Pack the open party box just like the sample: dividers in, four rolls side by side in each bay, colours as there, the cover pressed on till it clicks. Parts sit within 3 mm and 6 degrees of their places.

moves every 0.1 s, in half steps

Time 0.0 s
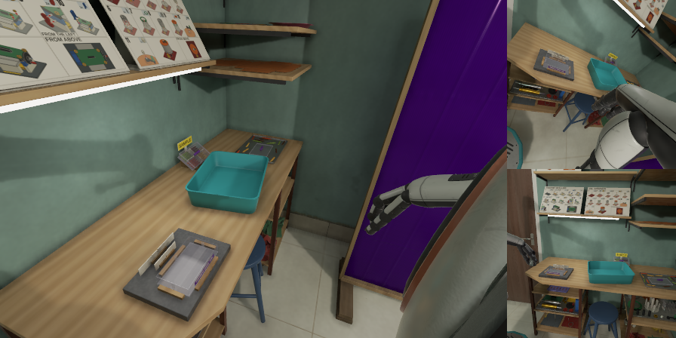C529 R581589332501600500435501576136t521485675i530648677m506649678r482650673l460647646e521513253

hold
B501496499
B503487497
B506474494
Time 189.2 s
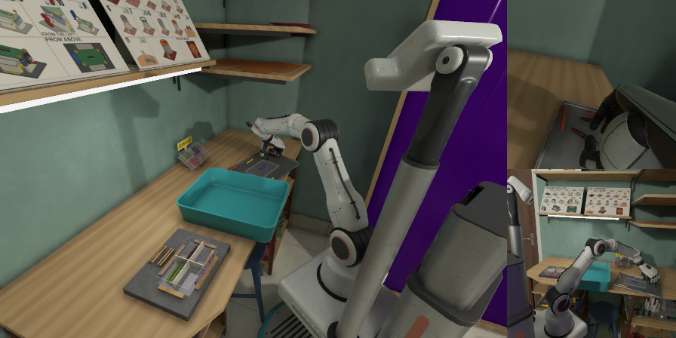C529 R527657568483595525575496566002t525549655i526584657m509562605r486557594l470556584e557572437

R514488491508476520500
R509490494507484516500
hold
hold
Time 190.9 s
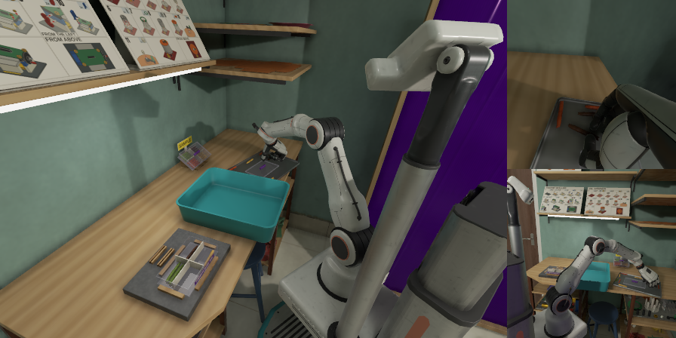C529 R529662567474593527579505561002t525550654i526584657m509562605r486557594l470556584e560570435

hold
R500508498
Rt498499501
R500502498
R498496498t498500501i500499500
R498496498t499504501i500495500
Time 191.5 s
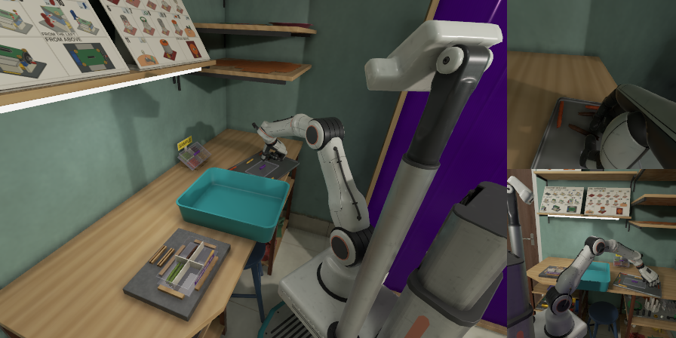C529 R528662567474593527579505561001t524550655i526584657m509562605r486557594l470556584e560570435

Rt500505500
Ri501495500
Rt501504500i501495500
Rt500503500i500495500
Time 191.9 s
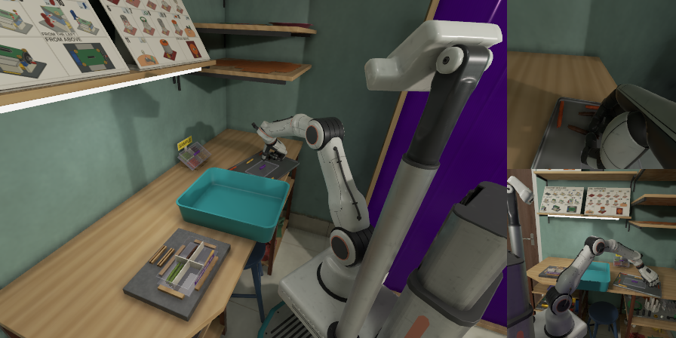C529 R528662567474593527579504561000t524554655i526579658m509561605r486557594l470556584e560570435

Rt500500499i500499499
Rt501502497i501497497m500500498r500500498l500500498
Rt501505496i501495496m500499495r500500496l501500496
Rr500500496
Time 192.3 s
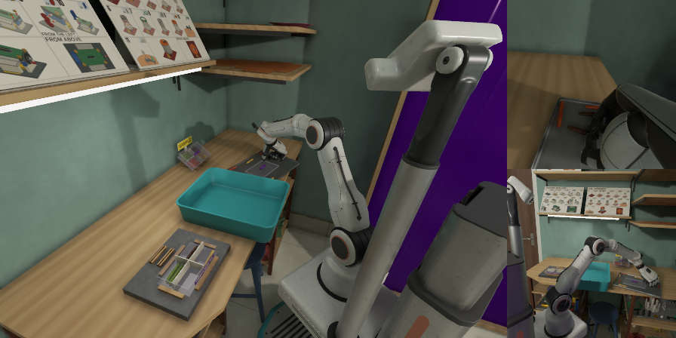C529 R528662567474593527579504561000t524554654i526578656m509561602r486557591l470556582e560570435

Rt501506498m500500495r500500496l501501496
Rm500500495r500500496l501501496
Rr500501496
Rm500500496r500501496l500501497
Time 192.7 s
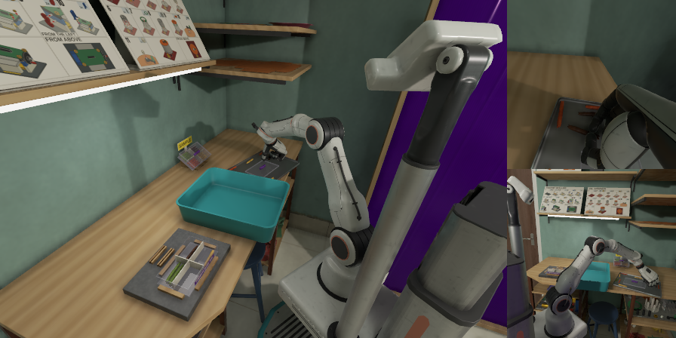C529 R528662567474593527579504561000t524554655i526578656m509561596r486557586l470557577e560570435

R500490498t501506497m500500496r500501496l500501497
R501480496
R498466489m500501497r499501497l500501497
R493454482
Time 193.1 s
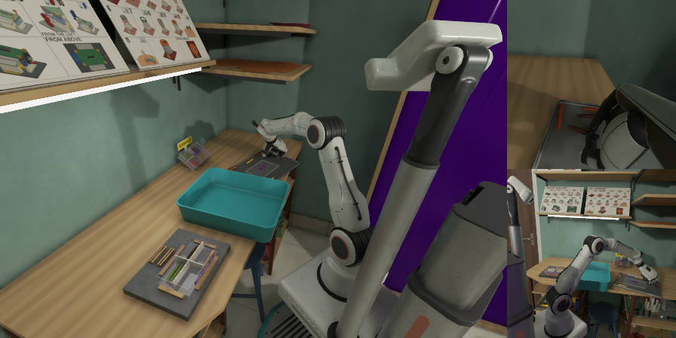C529 R528657565474593527580504560000t524554654i526578656m509562592r486558581l469558573e560568434

R486438467498496500500m500502498r499502498l500501498
R480430447496490499500
R471428429495482497500m500502498r500502499
R463432411491474492500
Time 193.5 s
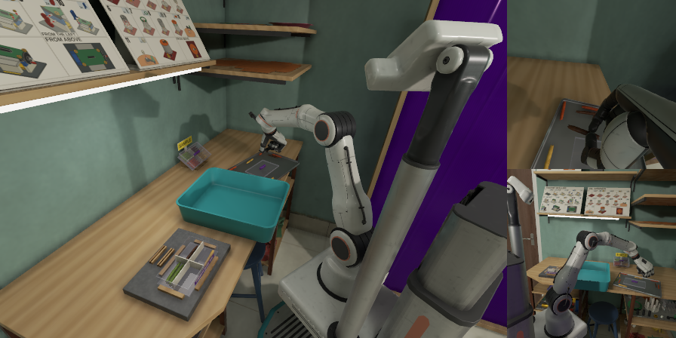C529 R522642552474594522573505568000t524554654i526578656m509564589r486560580l469559572e563561423

R455438399490468490500
R454446393490464490500
R451456388488460489500
R451464386488460489500
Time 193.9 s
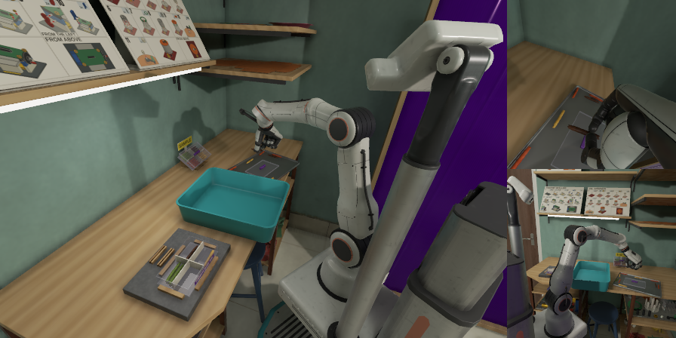C529 R512631528478597509553504585000t524554654i526578656m509564589r486560580l469559572e567554407

R450472384488458487500
R450480382491456486500
R448486382491454484500
R446486379491452484500
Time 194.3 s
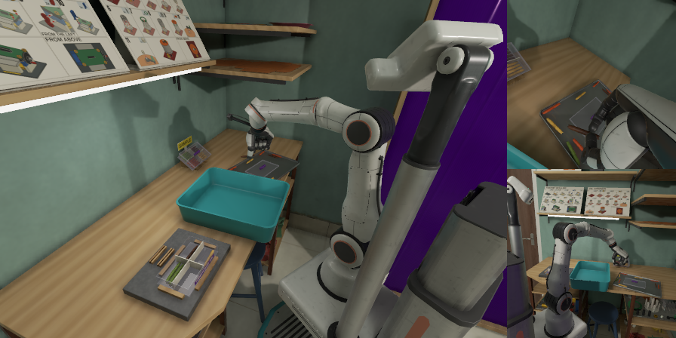C529 R501627502488599499523504597000t524554654i526578656m509564589r486560580l469559572e573550394

R448486382493452484500
R448488382495452483500
R448488382495454483500
R448490382497452483500
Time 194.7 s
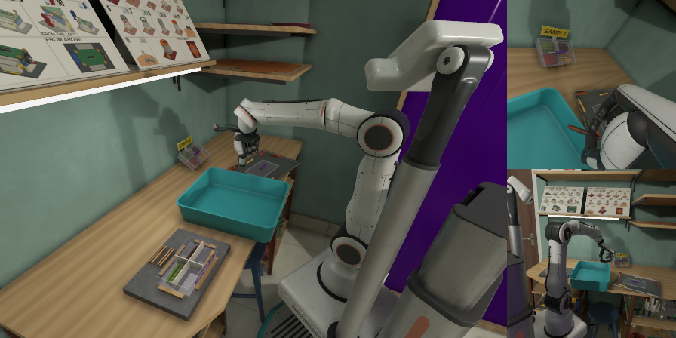C529 R490624476503600496489504599000t524554654i526578656m509564589r486560580l469559572e579549386

R448490380499452484500
R447492377499454484500
R447492377501454484500
R447492375503452484500
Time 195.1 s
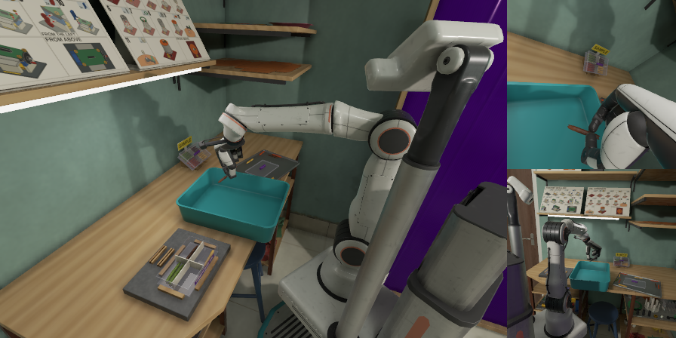C529 R479623450517598503456505590000t524554654i526578656m509564589r486560580l469559572e583549383

R450494374505454487500
R450496374505456487500
R450502374505456487500
R450508374506456489500
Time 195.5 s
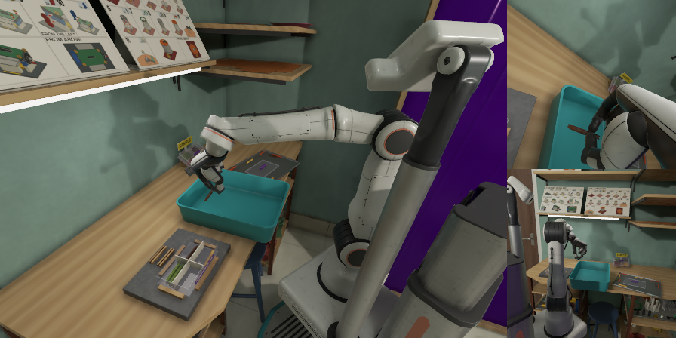C529 R468622424524595517429506571000t524554654i526578656m509564589r486560580l469559572e582549383

R451516376508460491500
R453522379508464491500
R457532388505468493500
R461540398505470495500
